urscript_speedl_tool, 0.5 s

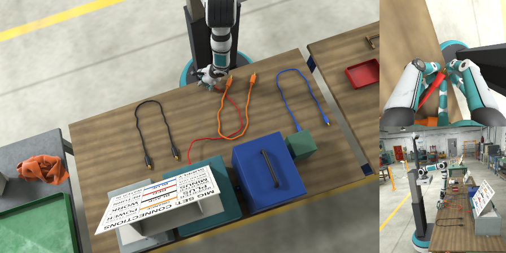R -66 1469 765, -34 91 23, 77 13 63, 31, tips 0 -23 146, 22 -7 146, 13 18 146, -13 21 146, -23 -9 146. Base. Camera 1490, -9 94 33, 99 10 0

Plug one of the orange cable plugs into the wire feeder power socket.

speedl(in_tool([-0.001, 0.001, 0.001, 0.00, 0.00, 0.00]), a=5)
rq_move(254)
set_thumb([0.000, 0.015, -0.005])
set_index([-0.016, 0.006, -0.008])
set_middle([-0.011, -0.014, -0.008])
set_ring([0.012, -0.015, -0.008])
set_little([0.018, 0.006, -0.008])
set_base([0.000, 0.000, 0.000])
